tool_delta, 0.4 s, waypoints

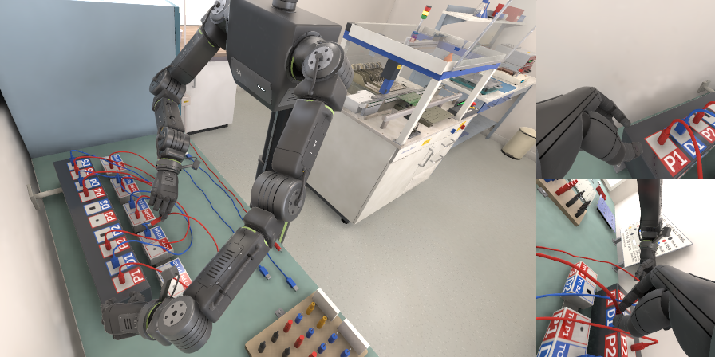R -172 599 499, -21 90 -37, 32 -29 -90, 0, tips 12 30 104, 14 47 105, 6 37 56, -8 35 50, -18 34 45. L -192 612 279, -32 67 67, 90 0 44, 13, tips 13 -21 104, 13 -58 106, 6 -37 62, -8 -33 56, -18 -32 50. Base. Camera 743, 12 64 76, 98 -18 0

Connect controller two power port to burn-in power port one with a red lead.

R493511492503526533501t501505499i500496499m500500500r500500500l500500500 L500500500500500500501t501500500i501501500m500500500r500500500l500500500 B500500500
